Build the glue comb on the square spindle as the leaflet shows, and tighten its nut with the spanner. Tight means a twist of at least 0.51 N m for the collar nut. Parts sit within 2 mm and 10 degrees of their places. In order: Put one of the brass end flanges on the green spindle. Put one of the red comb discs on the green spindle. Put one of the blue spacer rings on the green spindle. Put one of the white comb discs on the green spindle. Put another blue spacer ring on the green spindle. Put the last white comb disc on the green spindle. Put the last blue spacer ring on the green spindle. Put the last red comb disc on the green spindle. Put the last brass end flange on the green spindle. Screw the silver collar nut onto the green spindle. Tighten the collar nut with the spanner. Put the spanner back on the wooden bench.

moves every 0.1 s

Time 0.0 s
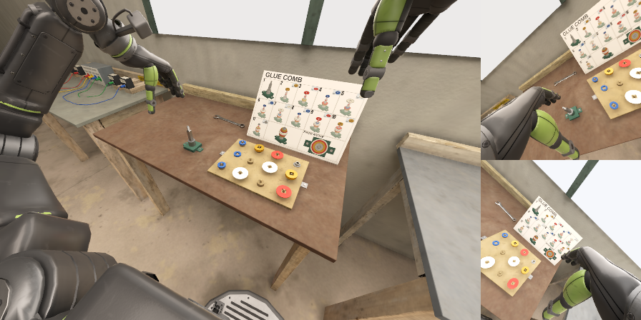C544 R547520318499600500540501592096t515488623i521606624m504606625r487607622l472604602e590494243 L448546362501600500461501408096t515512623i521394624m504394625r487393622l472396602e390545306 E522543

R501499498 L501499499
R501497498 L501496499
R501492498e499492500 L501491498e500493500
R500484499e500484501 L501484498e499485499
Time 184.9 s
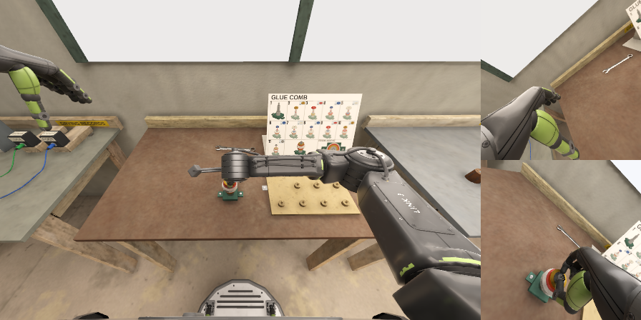C547 R490621338500600501492499600005t517533606i518561608m506545562r490542556l478542551e570571308 L402546334500600500498500400096t515512623i521394624m504394625r487393622l472396602e369545260 E500546

R501499499500501500500
hold
R502499498
hold
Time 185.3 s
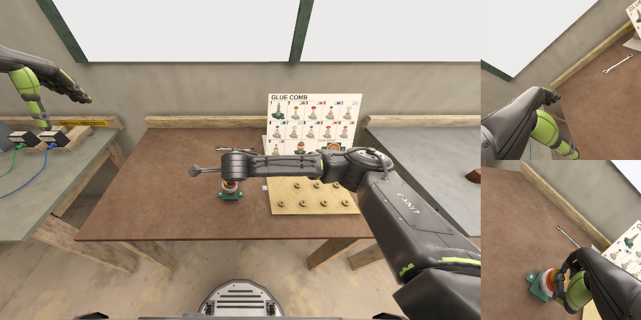C547 R490621338500600501493499600005t518533606i518561608m506545562r490542556l478542551e570571308 L402546334501600500498500400096t515512623i521394624m504394625r487393622l472396602e369545260 E500546

hold
hold
R501499498499507500500
R501500498499514500500
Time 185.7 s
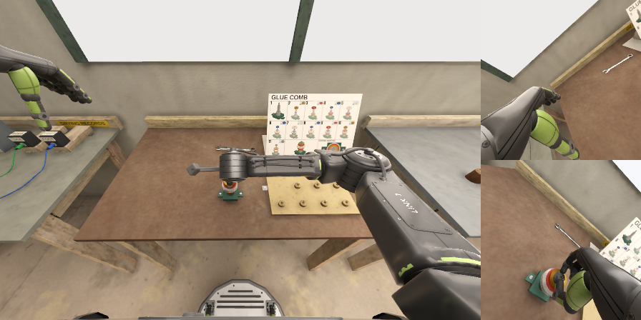C547 R490621338500600500500500600005t518533606i518561608m506545562r490542556l478542551e569572308 L402546334500600500498500400096t515512623i521394624m504394625r487393622l472396602e369545260 E500546

R501500498500517500500e483502502
R501500499500517500500
R502500499500517500500
R502500498500517500500
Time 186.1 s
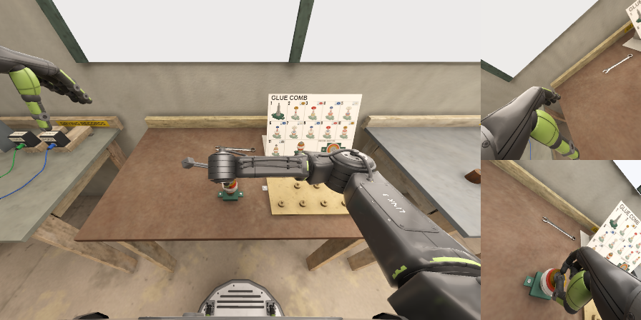C547 R491621338500600500525500597005t518533606i518561608m506545562r490542556l478542551e562573309 L402546334500600501498501400096t515512623i521394624m504394625r487393622l472396602e369545260 E500546

R502500499500517500500e483502501
R501500499499517500500e483496502
R501500498500517500500e483491503
R501500498500517500500e484491502
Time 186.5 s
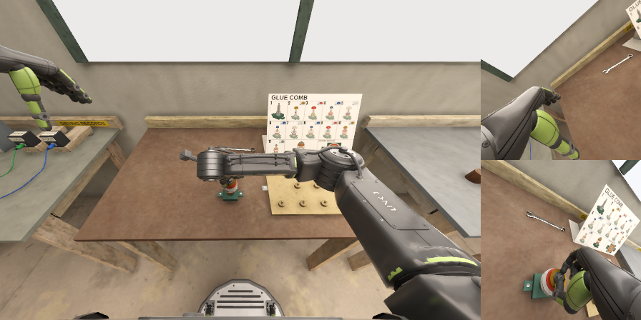C547 R491621338500600500549500587005t518533606i518561608m506545562r490542556l478542551e556572310 L402546334500600500498500400096t515512623i521394624m504394625r487393622l472396602e369545260 E500546

R501500498500517500500e484490502
R501500498500516500500e485489502
R501500498500512500500
R501500499499508500500e492496500
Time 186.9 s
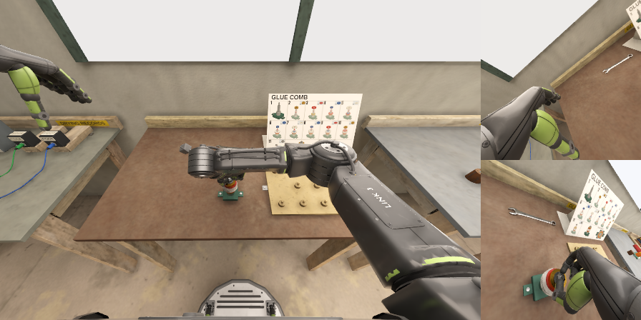C547 R491621338500600500566500575005t518533606i518561608m506545562r490542556l478542551e550568311 L402545334501600500498500400096t515512623i521394624m504394625r487393622l472396602e369545260 E500546

R501500499499506500500
R501500498500506500500
R501500498500506500500
R501500499500506500500e493498500
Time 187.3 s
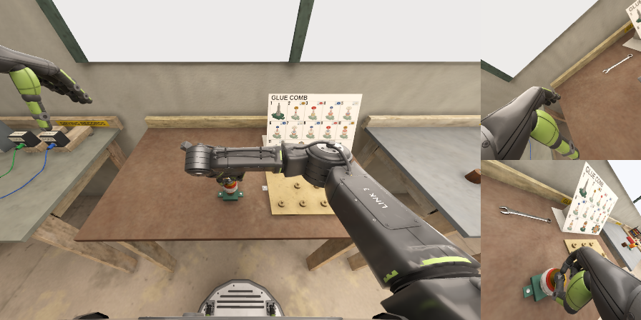C547 R491621338500600500573500569005t518533606i518561608m506545562r490542556l478542551e548568311 L402546334500600500498500400096t515512623i521394624m504394625r487393622l472396602e369545260 E500546

R502500499500510500500
R502500499500514501500e490499499
R501501499500517501500e487494499
R501501499500517500500e486492499
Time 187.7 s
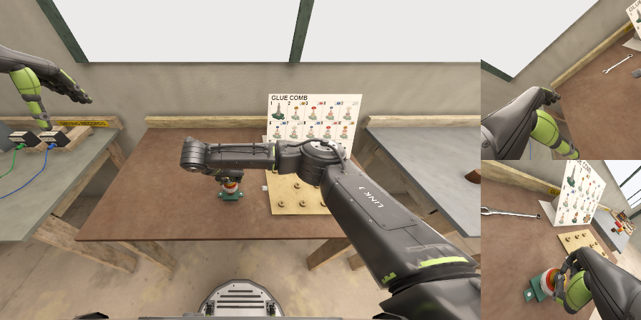C547 R491621338500600500586500552005t518533606i518561608m506545562r490542556l478542551e544566311 L402546334500600501498501400096t515512623i521394624m504394625r487393622l472396602e369545260 E500546

R501501499500517500500e485491499
R501501499500517500500e485490499
R502501499500517500500e488493498
R502501499499517500500e486494498
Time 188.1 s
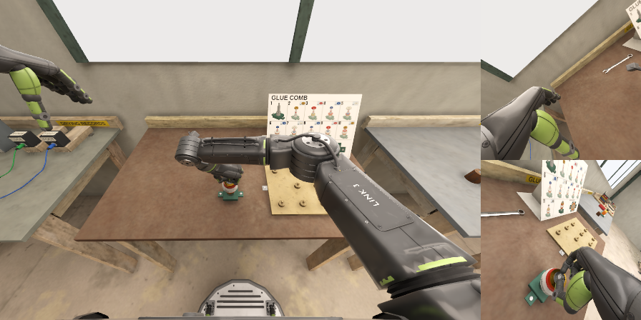C547 R491621338500600500596499528005t518533606i518561608m506545562r490542556l478542551e539563310 L402546334501600501498501400096t515512623i521394624m504394625r487393622l472396602e369545260 E500546

R502501499499517500500e486493498
R502501499500517501500e489495498
R502501499500517501500e488497498
R502501499500517500500e487498497
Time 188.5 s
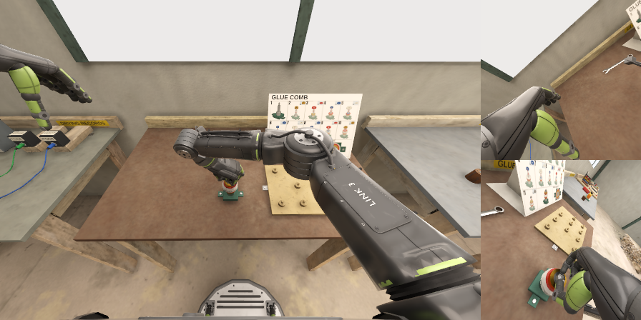C547 R491620338500600500600500503005t518533606i518561608m506545562r490542556l478542551e534559310 L402545334501600500498501400096t515512623i521394624m504394625r487393622l472396602e369544260 E500546

R502501499500517500500e487498497
R502501499500516501500
R502501499500510501500
hold
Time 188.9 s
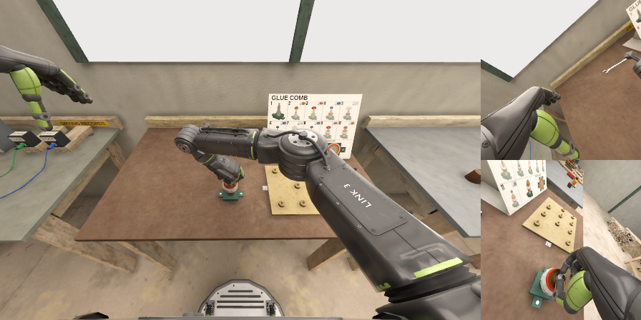C547 R491621338500600500599500485005t518533606i518561608m506545562r490542556l478542551e532559309 L402546334501600500498500400096t515512623i521394624m504394625r487393622l472396602e369545260 E500546

hold
R502502499500499500500t500505498i501495498r500501500
R502502499500495500500t500502499i500498499e498497500
R502502499500483500500t500499500i500501500r500499500e504500502
R502502499500471500500t500496502i500503500r500499500
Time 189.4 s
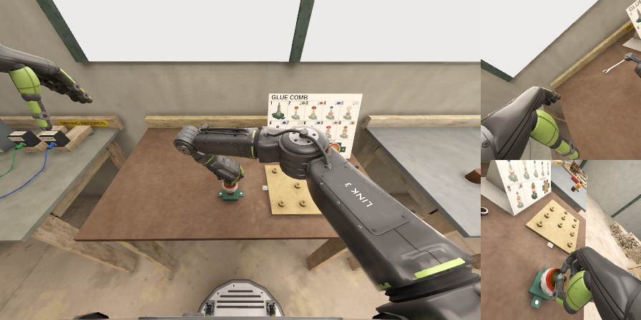C547 R491621338500600500600500496006t518533606i518561607m506545562r490542556l478542551e533558309 L402545334501600500498500400096t515512623i521394624m504394625r487393622l472396602e369545260 E500546

R502501499500460500500t499494502i499505500e519503505
R501498499500453500500t499492501i499508500m500499505r500499504l500498504e528505505
R500498498500451500500t499493500i499506500m500498507l500499503e530504505
R500498499501451501500t500497499i500503500m500498507r500499507l501498505
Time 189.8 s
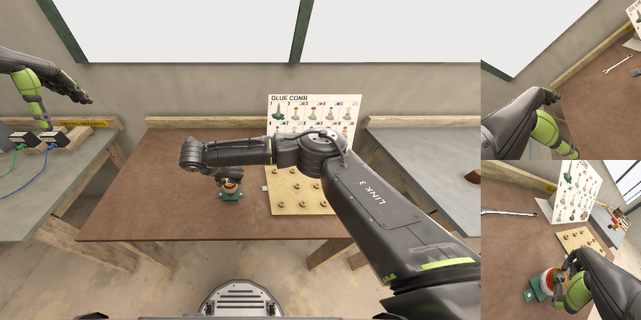C547 R491622338500600499582500558018t517524607i517569608m506544567r490541559l478540553e544560311 L402546334500600501498501400096t515512623i521394624m504394625r487393622l472396602e369545260 E500546

R500498499501451500500t500501499m500500506l501499503
R500497499501451500500m500500505r500500504e538495501
R501499498501451500500r500500502l500500502
R501499498501451500500r500500502
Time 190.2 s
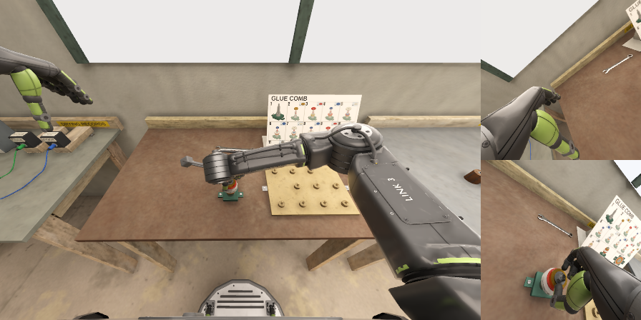C547 R491623338500600500522500598017t517525606i517569608m506543574r490540565l478539557e561558312 L402546334501600501498501400096t515512623i521394624m504394625r487393622l472396602e369545259 E500546

R501499499501451500500l500500502
R501498499500455500500e537491494
R502498499500471500500l501500501
R501498499500490501500l501500501
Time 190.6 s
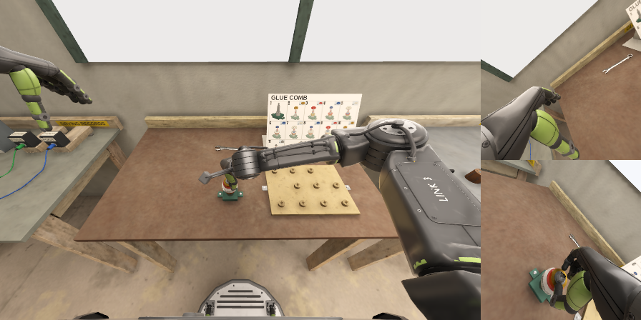C547 R490622338501600500461500592017t517525606i517569608m506543574r490540566l478539559e575553309 L402546334500600500498500400096t515512623i521394624m504394625r487393622l472396602e368545260 E500546

hold
hold
hold
hold
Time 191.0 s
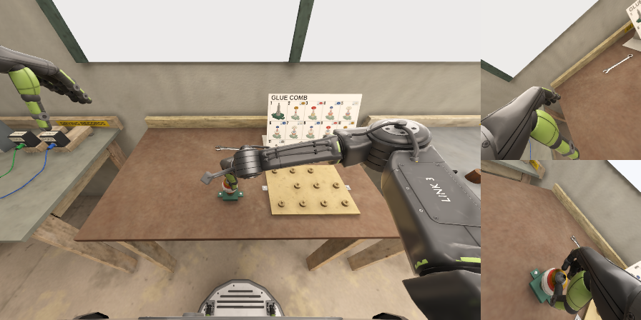C547 R490622338500600500460500592017t517525606i517569608m506543574r490540566l479539559e575554309 L402546334501600500498500400096t515512623i521394624m504394625r487393622l472396602e369545260 E500546

Rt500505500i500495500
hold
Ri500495500
Ri500495500
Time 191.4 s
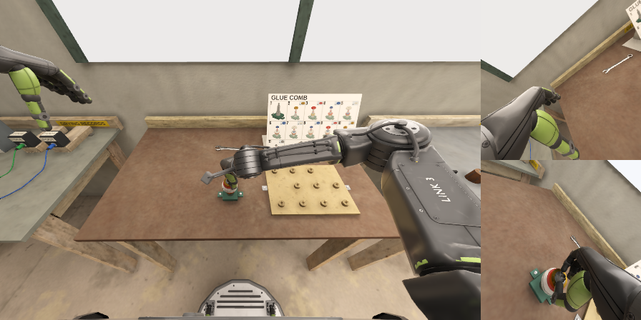C547 R490622338500600500460500592010t517529606i518565608m506543574r490540566l479539559e575554309 L402546334500600500498500400096t515512623i521394624m504394625r487393622l472396602e369545260 E500546

Rt500501500i500495500
Rt500502500i500495500
Rt500503500i500501500
Rt500504500i500501499
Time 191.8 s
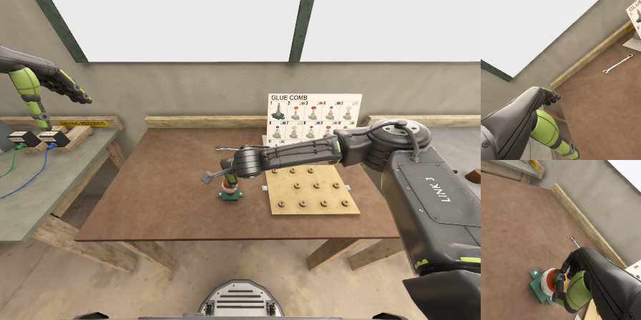C547 R490622338500600500460500592006t517532606i518562608m506543574r490540566l479539559e575554309 L402546334501600500498500400096t515512623i521394624m504394625r487393622l472396602e369545260 E500546

hold
Rt500503500
Rt500499499i500498499
Rt501501498i501495498m500500498r500500498l500500499
R501499500500504500500m500500497r500500497l500500497
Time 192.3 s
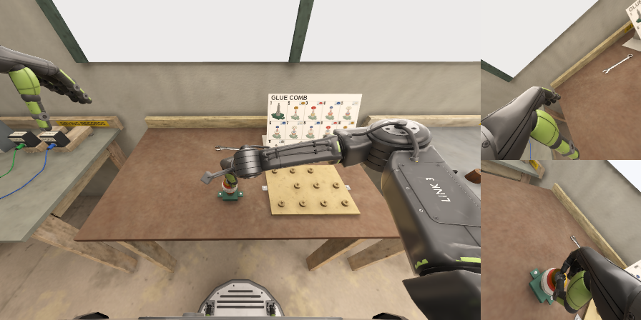C547 R490622338500600500460500592004t517534606i518562607m507543574r490540566l479539559e575554309 L402546334501600500498501400096t515512623i521394624m504394625r487393622l472396602e369545260 E500546

R501499500500510500500t501503499m500500497r500500497
R502499500500514500500t501504499i501495499m500500497r500500497l500500498
R501500499500516500500t501505498i501495498m500500497r500500497l501501498
R501500499500516500500t500506498i500494498m500500497r500500497l501501498e486502503
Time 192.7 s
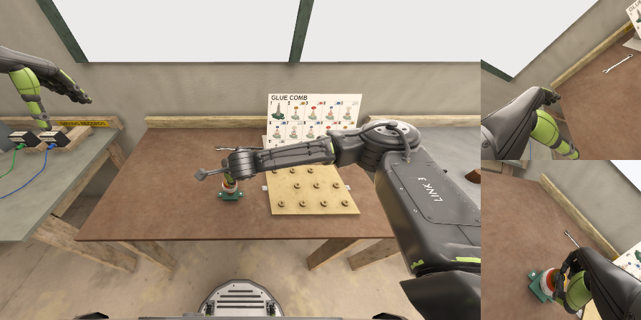C547 R491621338500600500478500598004t518533606i519561608m507543569r490540562l479540556e572555310 L402546334501600501498501400096t515512623i521394624m504394625r487393622l472396602e369545260 E500546

R501500499500516500500t500507497i500494497m500500497r500500497l500501498
R502501499500517500500
R502501499500517500500i501493497m500500497r500501498l500500498
R502501499499516500500
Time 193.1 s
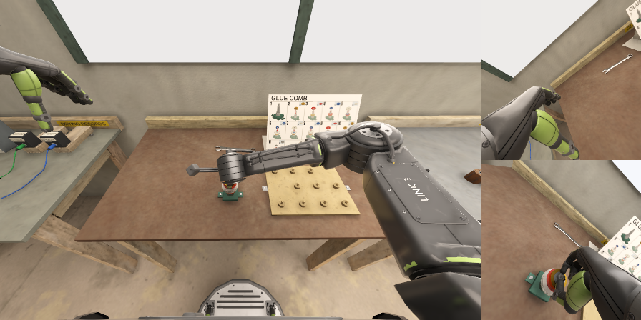C547 R491622338500600501502499600004t517533606i518561608m507543566r490540559l478541553e566557311 L402546334500600500498500400096t515512623i521394624m504394625r487393622l472396602e369545260 E500546

R502501499499516500500m500501498r500501498l500501498e484500502
R502501499500516500500
R502501499500516500500
R502501499499516500500m500501499r500501499
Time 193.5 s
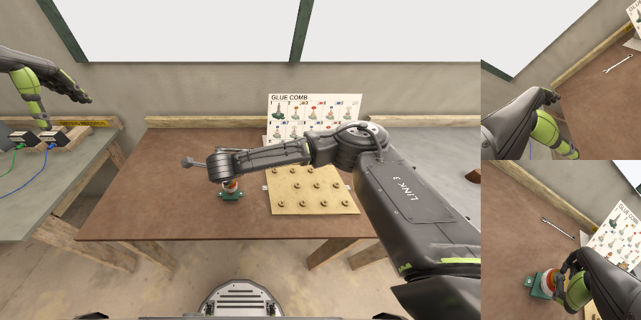C547 R491621338500600501526500597005t518533606i518561608m507544564r490541557l478542551e560557312 L402546334501600501498501400096t515512623i521394624m504394625r487393622l472396602e369545260 E500546

R502501499499517500500
R502501499500517500500
R502501499500516500500
R502501499499516500500
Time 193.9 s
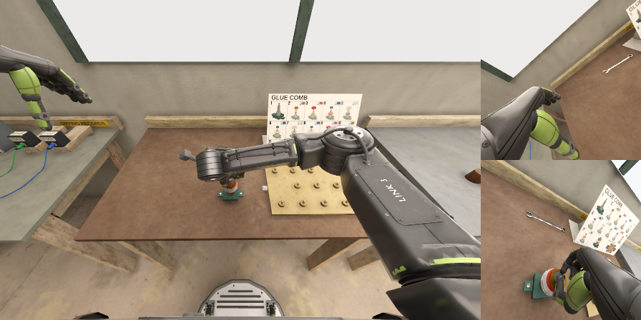C547 R491621338500600500549500587005t518533606i518561608m507545563r490542556l478542551e554559312 L402546334501600500498501400096t515512623i521394624m504394625r487393622l472396602e369545260 E500546

R502501499499516500500
R502502499500516500500e486502499
R502502499500516500500e486499499
R502502499499517500500
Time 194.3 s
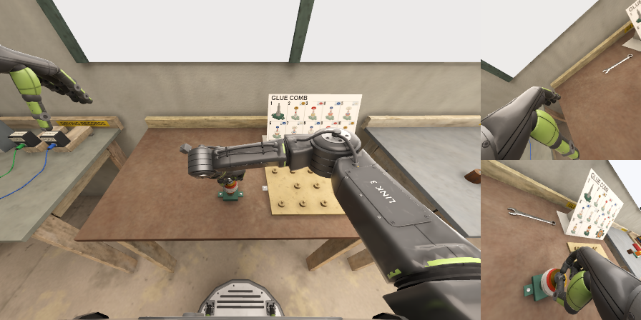C547 R491621339500600501568500573005t516533606i518561608m507545563r490542556l478542551e549560312 L402546334500600501498501400096t515512623i521394624m504394625r487393622l472396602e369545260 E500546

R501499499500499500500
L502498499
hold
hold
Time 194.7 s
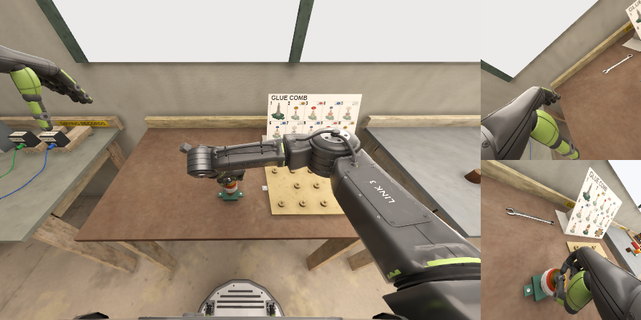C547 R490621338500600501567500574005t517533606i518561608m507545563r490542556l478542551e548560312 L402546334500600500498500400096t515512623i521394624m504394625r487393622l472396602e369545260 E500546

hold
R501500499500499500500t501506498i501494497r499501500
R502501499500495500500t501503499i501497499r500501500
R502501499500484500500t500499500i500501500r500499500
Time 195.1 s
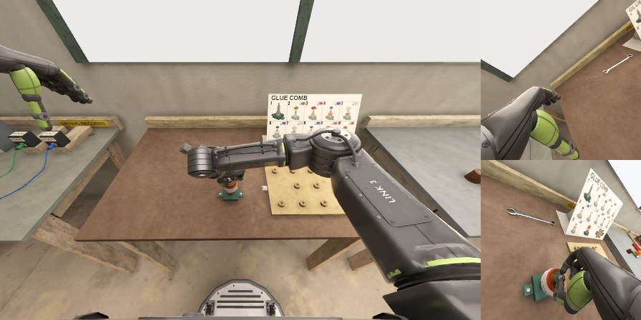C547 R491621339500600501565499576005t517533606i518561608m507545563r490543556l478542551e549560312 L402546334501600501498501400096t515512623i521394624m504394625r487393622l472396602e369545260 E500546

R501501499500471500500t500497500i500503500r500499500
R501500499501458500500t499494500i499505500e533489500
R501499498501450500500t499492502i499508499m500499504r500500503l501498502 Le500500500
R501498498501447500500t500495501i499505500m500500506r500499504l501498503e545485496
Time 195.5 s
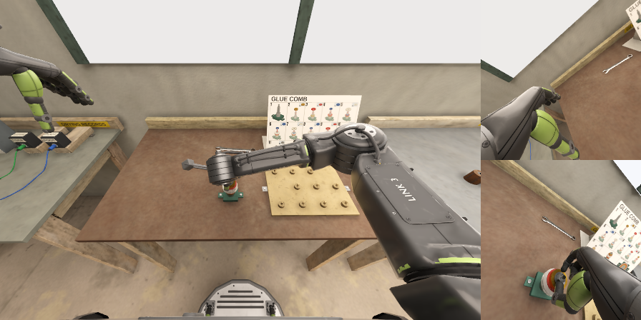C547 R490623338500600500513500599014t517527606i517567608m507545564r490542557l478541552e563557311 L402547334501600501498501400096t515512623i521394624m504394625r487393622l472396602e369545259 E500546

R501499497501450500500m500500506r500497504l501498504
R500495499501468501500m500500506r500499505l500499505
R501498499500488501500m500499505r500500504
Rr500501503l500500503
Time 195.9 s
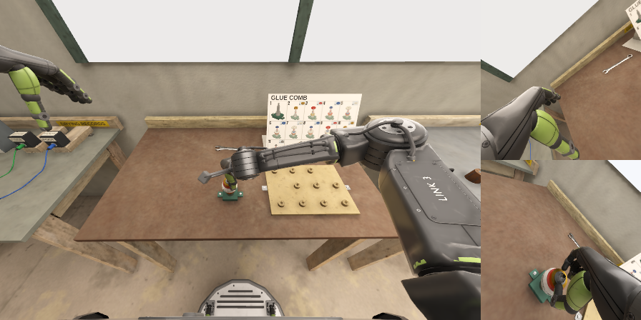C547 R490622338500600500465500594017t517525607i517569608m507544572r490540563l479539558e574553309 L402546334500600501498501400096t515512623i521394624m504394625r487393622l472396602e368545260 E500546

Rr500500502
Rt501505500i501495500m500500501r500500502l500500501
hold
Ri501494500
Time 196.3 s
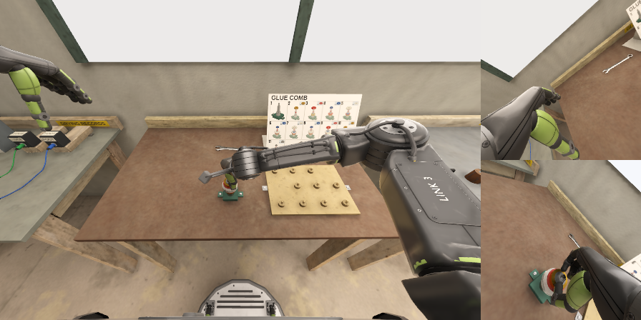C547 R490622338500600500465500594011t518528607i518565608m507544574r490540566l478539559e574553309 L402546334501600500498500400096t515512623i521394624m504394625r487393622l472396602e369545260 E500546

Rt500502500i501495500
Ri501495500
Rt500502500i500497500
Rt500503499i500500499
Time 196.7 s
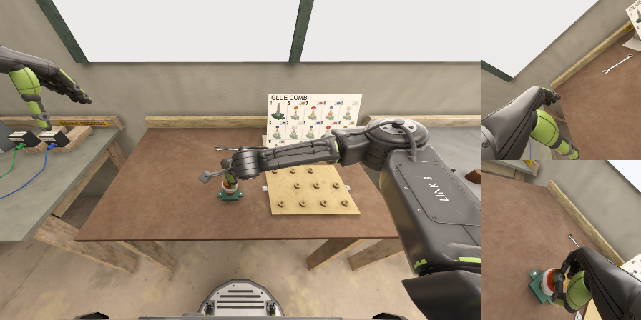C547 R490622338499600500465500594007t518531607i518561609m507544574r490540566l478539559e574553309 L402546334500600500498500400096t515512623i521394624m504394625r487393622l472396602e369545260 E500546

Rt500504500
Rt500499500i500498499
Rt500501499i500495499m500500499r500500499
Rt500504497i501492497m500500497r500500497l501501498
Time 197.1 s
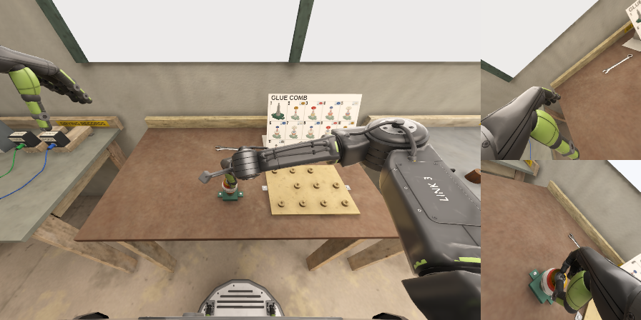C547 R490622338499600500465500594005t518532606i518561608m507544574r490540566l478539559e574553309 L402546334500600500498500400096t515512623i521394624m504394625r487393622l472396602e369545260 E500546

R501499499t501506497i502492496
R501499498500501500500m500500497r500500497l501501497
R501499498500507500500i501492496m500500497r500500497
R500499498500514500500m500500497r500500497l500500498
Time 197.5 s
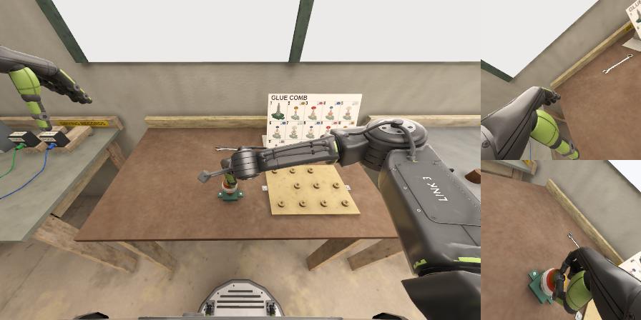C547 R490622338500600500469500595005t518533606i519561608m507544570r490540562l479540556e573553309 L402546334500600500498500400096t515512623i521394624m504394625r487393622l472396602e369545260 E500546

R500499499500517500500i501491496m500500497r500500497l500500498
R501499499500500500500
Rt502506497m500500497r500501497l500501498
hold
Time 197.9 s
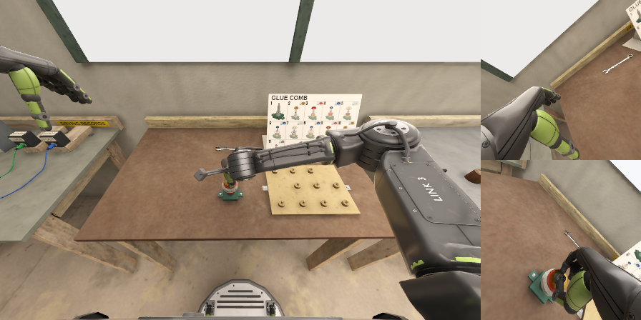C547 R490621338500600500475500597005t518532606i518561609m507544567r490540559l479540554e572554310 L402546334501600501498501400096t515512623i521394624m504394625r487393622l472396602e369545260 E500546

Rm500500497l500501498
Rm500501498r499501499l500501498
Rm500501498
Rt500503499i500496498m499500500l501500500
R502499498500498500500t500499500i500501500m500499501r501499501l500499501
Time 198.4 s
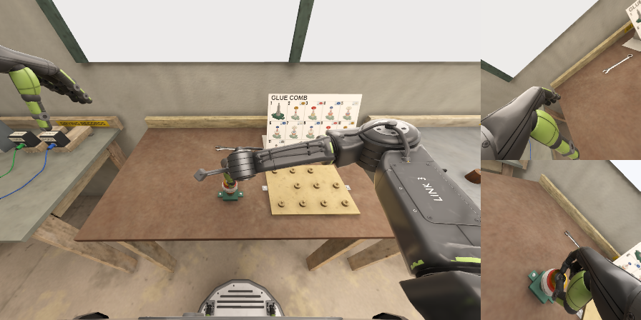C547 R490621338500600500475500597005t518532606i518561609m506545563r490542557l478542551e572554310 L402546334501600500498500400096t515512623i521394624m504394625r487393622l472396602e369545260 E500546

R502500498500497500500t500497500i500502500
R503500498500498500500t500495502i500504500
R502499499500498500500t500493500i499509499m500500503r500500502l500500502
Ri499509499m500500506
